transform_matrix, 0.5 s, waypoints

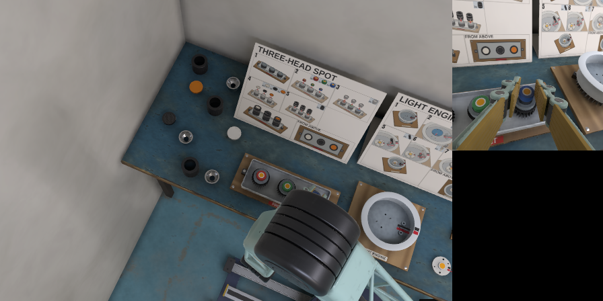R 431 -346 101, -25 -77 -58, -95 31 0, 30. Base. Camera 571 40 1412, 12 -30 -95, -92 -40 1
matrix: -0.182 -0.950 -0.252 0.431 -0.555 0.311 -0.772 -0.346 0.812 0.000 -0.584 0.101; gripper: 0.030
base: 0.000 0.000 0.000

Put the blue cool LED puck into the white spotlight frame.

matrix: -0.182 -0.951 -0.251 0.431 -0.555 0.310 -0.772 -0.347 0.812 -0.001 -0.584 0.086; gripper: 0.000
